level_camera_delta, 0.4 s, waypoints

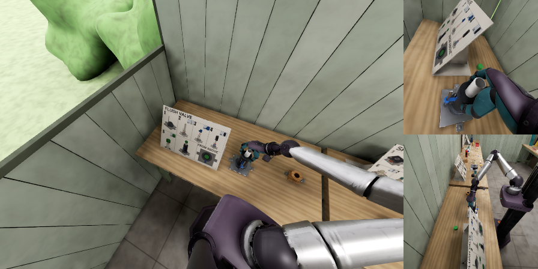R 255 707 318, -20 97 -14, -57 0 82, 50, tips 16 14 124, 24 79 125, 6 79 125, -10 43 56, -22 42 51. Base. Camera 837, 0 84 55, 100 0 0

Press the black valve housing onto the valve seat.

R500514498499500500486t502539488i498479495m500481494r500500500l501499501 B500500500
